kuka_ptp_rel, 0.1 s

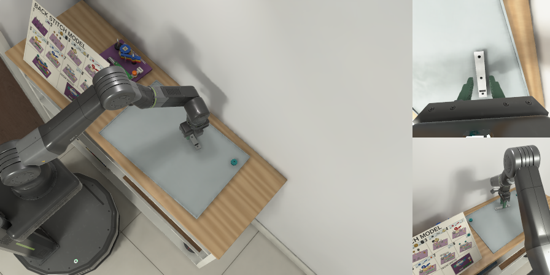R joints 21 63 62 0 55 -94, 622 -282 890, 0 0 -100, 96 -29 -1, 36. Torso joints 539. Base. Camera 96 -619 2376, 35 18 -92, 67 -73 11

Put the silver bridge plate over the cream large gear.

PTP_REL {A1 -0.01, A2 0.22, A3 0.00, A4 0.00, A5 -0.22, A6 0.00}
